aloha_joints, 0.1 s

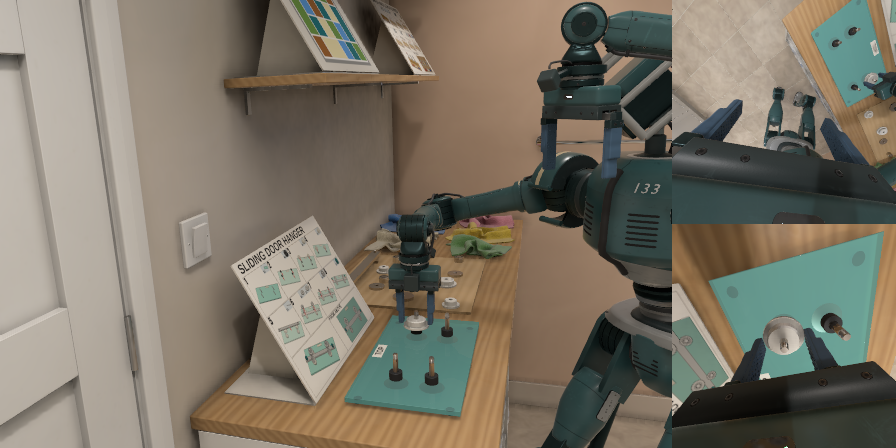R joints 67 51 -68 104 -103 96 1, 454 -241 55, 0 1 -100, -75 67 1, 54. L joints 156 25 -123 83 -35 102 -135, 389 148 434, 0 0 -100, 0 -100 0, 110. Torso joints 383. Base. Camera 1085 823 570, -38 -90 -23, -92 40 -5
[2.721, 0.444, -2.152, 1.450, -0.604, 1.774, -2.348, 1.00, 1.169, 0.889, -1.190, 1.815, -1.789, 1.680, 0.023, 0.50, 0.383, 0.000, 0.000, 0.000]

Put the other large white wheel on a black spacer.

[2.721, 0.444, -2.152, 1.450, -0.604, 1.774, -2.348, 1.00, 1.176, 0.890, -1.186, 1.818, -1.782, 1.689, 0.025, 0.50, 0.383, 0.000, 0.000, 0.000]
